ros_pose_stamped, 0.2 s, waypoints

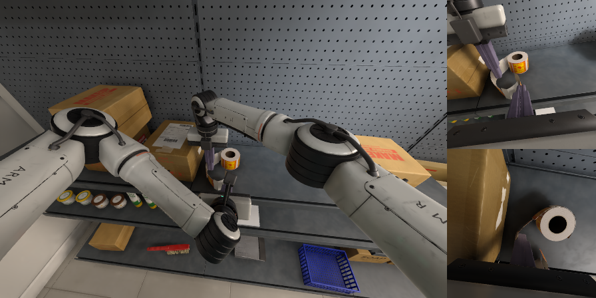R 545 89 932, 0 0 -100, -3 -100 0, 0. L 460 16 936, 82 -3 -57, -3 -100 0, 0. Base. Head 5 41. Camera 154 7 1369, 75 6 -66, 8 -100 0
right_pose: {position: {x: 0.5451, y: 0.0888, z: 0.9323}, orientation: {x: 1.000, y: -0.013, z: 0.001, w: 0.001}}
right_gripper: {position: 0.0000}
left_pose: {position: {x: 0.4600, y: 0.0165, z: 0.9362}, orientation: {x: 0.886, y: -0.014, z: 0.463, w: 0.009}}
left_gripper: {position: 0.0000}
base: {forward: 0.0000, left: 0.0000, turn_left: 0.000}
head: {pan: 0.080, tilt: 0.719}

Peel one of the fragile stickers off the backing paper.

right_pose: {position: {x: 0.5451, y: 0.0888, z: 0.9403}, orientation: {x: 1.000, y: -0.018, z: 0.000, w: 0.001}}
left_pose: {position: {x: 0.4601, y: 0.0145, z: 0.9422}, orientation: {x: 0.888, y: -0.018, z: 0.459, w: 0.007}}
left_gripper: {position: 0.0002}
head: {pan: 0.072, tilt: 0.703}
